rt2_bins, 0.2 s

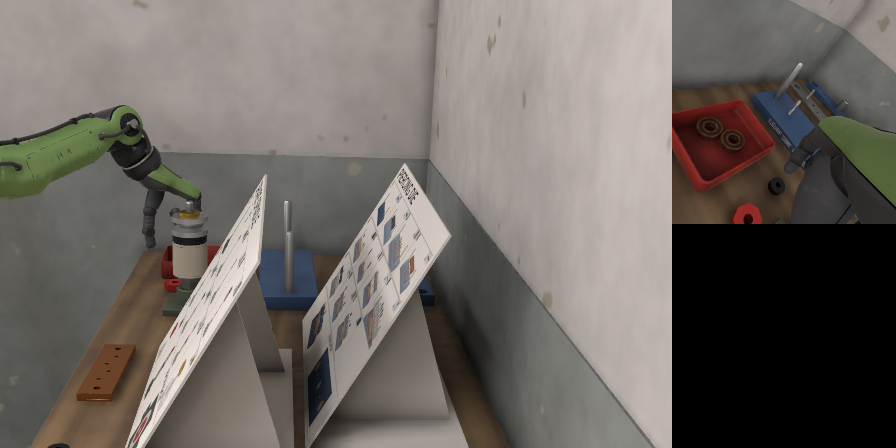R 525 -298 97, 0 1 -100, 90 -43 -1, 46, tips 15 5 124, 15 88 125, 6 43 74, -10 40 66. Base. Camera -558 -1368 518, 80 54 -25, 57 -82 3

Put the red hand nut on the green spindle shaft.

0 128 129 104 127 127 135 134 128 128 128 128 128 128 128 128 128 128 128 128 128 128 128
